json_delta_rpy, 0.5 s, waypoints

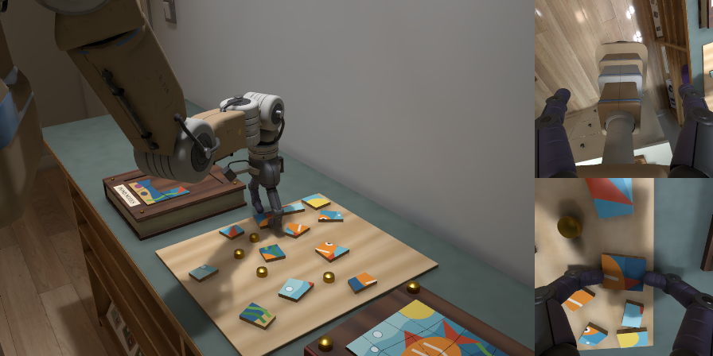R 327 -552 13, 0 0 -100, 99 15 0, 42, tips 0 -30 131, 0 28 131. L 282 -31 330, 0 0 -100, 0 -100 0, 126, tips 0 75 146, 0 -74 147. Base. Camera -551 -323 551, 87 -23 -44, -27 -96 -3

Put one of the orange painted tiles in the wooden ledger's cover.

{"right": {"position": {"x": 0.0, "y": 0.3, "z": 8.3}, "grip": 0.21, "thumb": {"thumb_x": 0.0, "thumb_y": 6.0, "thumb_z": -2.2}, "index": {"index_x": 0.0, "index_y": -7.3, "index_z": -2.7}}, "left": {"position": {"x": -0.1, "y": -0.3, "z": 0.0}, "rotation": {"roll": -0.1, "pitch": -0.1, "yaw": 0.0}}, "base": {"forward": -0.1, "left": -0.3, "turn_left": 0.0}}
